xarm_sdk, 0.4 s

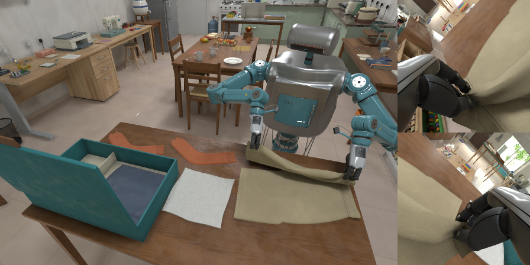R 559 -120 948, 14 2 -99, 98 15 14, 0, tips 15 44 122, 25 56 125, 5 57 125. L 525 262 898, 0 0 -100, -99 -16 0, 0, tips 17 -42 123, 22 -56 126, 3 -50 123. Base. Camera 1335 7 1592, -71 -38 -60, -45 89 -2
right.set_servo_cartesian([558.8, -120.2, 947.6, 172.0, -0.2, 98.9])
right.set_gripper_position(0)
right.move_thumb(15.5, 44.1, 122.3)
right.move_index(25.0, 55.8, 125.3)
right.move_middle(5.1, 56.8, 124.9)
left.set_servo_cartesian([525.5, 262.3, 898.0, -180.0, 0.1, -81.1])
left.set_gripper_position(0)
left.move_thumb(16.6, -42.4, 123.4)
left.move_index(22.3, -56.0, 125.7)
left.move_middle(3.1, -50.4, 123.3)
base.move(0.0, 0.0, 0.0)

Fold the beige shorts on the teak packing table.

right.set_servo_cartesian([558.5, -119.8, 948.0, 172.0, -0.1, 98.9])
right.move_thumb(18.8, 68.2, 109.8)
right.move_index(19.5, 36.3, 115.7)
right.move_middle(5.1, 46.6, 119.8)
left.set_servo_cartesian([495.5, 257.6, 897.8, -180.2, 0.1, -81.0])
left.set_gripper_position(5)
left.move_thumb(19.2, -70.2, 109.2)
left.move_index(19.4, -34.9, 115.8)
left.move_middle(4.3, -43.8, 120.0)
base.move(28.3, 5.4, 0.0)
